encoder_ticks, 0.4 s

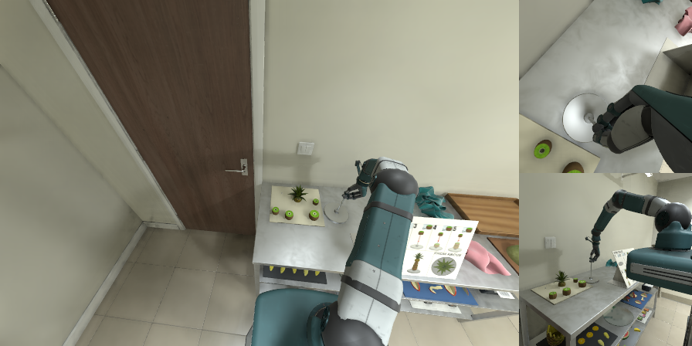R joints 24 60 65 54 75, 650 -220 172, 9 59 -80, -12 -79 -60, 0, tips 15 39 124, 24 48 124, 7 45 123. Torso joints 843. Base. Camera 21 183 918, 71 8 -70, 11 -99 0
2319,2735,2791,2667,2898,0,15,39,124,24,48,124,7,45,123,843,0,0,2048

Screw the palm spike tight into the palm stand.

2303,2682,2898,2611,3469,0,17,57,117,22,42,122,5,41,121,843,0,0,2048
